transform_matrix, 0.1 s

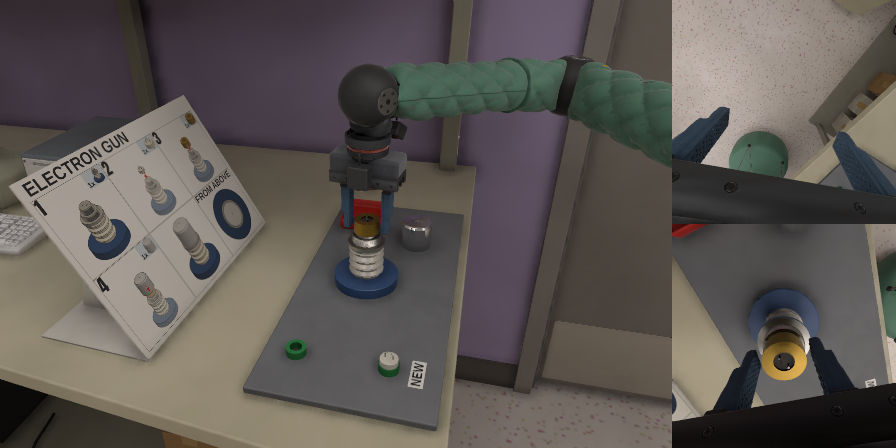R 526 -551 127, 0 0 -100, -87 49 0, 52. L 903 -24 314, 0 0 -100, 0 -100 0, 110. Camera 647 201 557, -8 -87 -49, -99 10 -2
right matrix: -0.491 -0.871 -0.003 0.526 -0.871 0.491 0.004 -0.551 -0.002 0.005 -1.000 0.127; gripper: 0.052
left matrix: 1.000 0.001 -0.002 0.903 0.001 -1.000 0.003 -0.024 -0.002 -0.003 -1.000 0.314; gripper: 0.110

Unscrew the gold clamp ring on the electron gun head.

right matrix: -0.538 -0.843 -0.003 0.525 -0.843 0.538 0.004 -0.551 -0.002 0.005 -1.000 0.127
left matrix: 1.000 0.001 -0.001 0.903 0.001 -1.000 0.002 -0.024 -0.001 -0.002 -1.000 0.314
